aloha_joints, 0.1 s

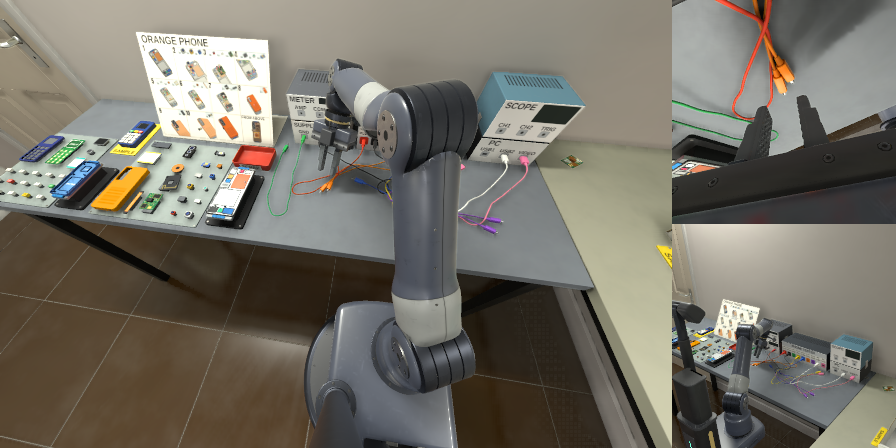R joints -23 44 56 18 97 -133, 487 252 892, -39 17 -91, -41 -91 1, 29. Torso joints 343. Base. Camera 10 163 1355, 53 7 -84, 13 -99 0
[-0.395, 0.761, 0.982, 0.312, 1.701, -2.326, 0.27, 0.343, 0.000, 0.000, 0.000]

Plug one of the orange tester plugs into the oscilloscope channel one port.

[-0.399, 0.756, 1.000, 0.307, 1.695, -2.342, 0.16, 0.343, 0.000, 0.000, 0.000]
